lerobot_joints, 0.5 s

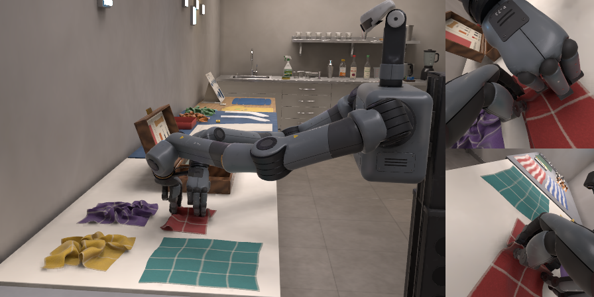R joints 49 27 -42 82 79 -75 -48, 587 2 883, 1 0 -100, -7 100 0, 0, tips 18 43 121, 25 58 124, 6 55 123, -14 43 56. L joints 66 22 -52 52 94 -67 -56, 672 7 883, -1 -1 -100, -7 100 -1, 0, tips 18 -41 121, 24 -58 124, 6 -56 123, -14 -43 56. Torso joints 663. Base. Camera 294 1499 1415, 15 -97 -21, -99 -15 1
{"right_j1.pos": 48.8, "right_j2.pos": 26.7, "right_j3.pos": -41.6, "right_j4.pos": 82.2, "right_j5.pos": 78.8, "right_j6.pos": -75.2, "right_j7.pos": -48.0, "right_grip.pos": 0, "right_thumb_x.pos": 17.8, "right_thumb_y.pos": 43.1, "right_thumb_z.pos": 121.0, "right_index_x.pos": 24.5, "right_index_y.pos": 57.9, "right_index_z.pos": 123.8, "right_middle_x.pos": 5.6, "right_middle_y.pos": 55.3, "right_middle_z.pos": 123.4, "right_ring_x.pos": -13.5, "right_ring_y.pos": 42.6, "right_ring_z.pos": 56.4, "left_j1.pos": 66.0, "left_j2.pos": 22.4, "left_j3.pos": -52.1, "left_j4.pos": 52.4, "left_j5.pos": 93.6, "left_j6.pos": -66.9, "left_j7.pos": -55.9, "left_grip.pos": 0, "left_thumb_x.pos": 17.8, "left_thumb_y.pos": -40.7, "left_thumb_z.pos": 121.2, "left_index_x.pos": 24.5, "left_index_y.pos": -57.6, "left_index_z.pos": 124.0, "left_middle_x.pos": 5.6, "left_middle_y.pos": -56.2, "left_middle_z.pos": 122.8, "left_ring_x.pos": -13.6, "left_ring_y.pos": -42.7, "left_ring_z.pos": 56.2, "t1.pos": 662.9, "forward.pos": 0.0, "left.pos": 0.0, "turn_left.pos": 0.0}

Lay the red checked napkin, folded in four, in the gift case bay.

{"right_j1.pos": 49.9, "right_j2.pos": 27.3, "right_j3.pos": -40.7, "right_j4.pos": 83.8, "right_j5.pos": 79.5, "right_j6.pos": -76.9, "right_j7.pos": -46.3, "right_grip.pos": 0, "right_thumb_x.pos": 19.9, "right_thumb_y.pos": 61.1, "right_thumb_z.pos": 113.0, "right_index_x.pos": 23.5, "right_index_y.pos": 46.0, "right_index_z.pos": 119.8, "right_middle_x.pos": 5.6, "right_middle_y.pos": 45.4, "right_middle_z.pos": 118.4, "right_ring_x.pos": -13.4, "right_ring_y.pos": 42.1, "right_ring_z.pos": 56.6, "left_j1.pos": 66.8, "left_j2.pos": 23.9, "left_j3.pos": -51.4, "left_j4.pos": 54.9, "left_j5.pos": 93.6, "left_j6.pos": -68.4, "left_j7.pos": -53.8, "left_grip.pos": 0, "left_thumb_x.pos": 19.8, "left_thumb_y.pos": -59.9, "left_thumb_z.pos": 113.5, "left_index_x.pos": 23.5, "left_index_y.pos": -44.8, "left_index_z.pos": 119.3, "left_middle_x.pos": 5.6, "left_middle_y.pos": -47.2, "left_middle_z.pos": 118.8, "left_ring_x.pos": -13.5, "left_ring_y.pos": -42.7, "left_ring_z.pos": 56.1, "t1.pos": 662.9, "forward.pos": 0.0, "left.pos": 0.0, "turn_left.pos": 0.0}
